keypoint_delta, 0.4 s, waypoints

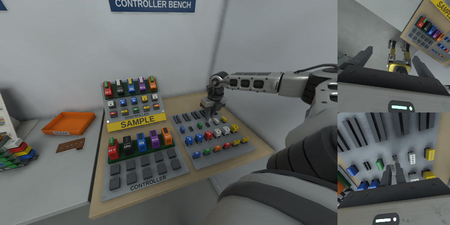R 212 414 477, 0 100 0, 95 0 30, 13. L -331 2 76, 0 100 0, 81 0 58, 110. Base. Head -36 38. Camera 474, 0 62 78, 100 0 0

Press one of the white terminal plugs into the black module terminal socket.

R431460475512500502488500495 L500500500 B500500500
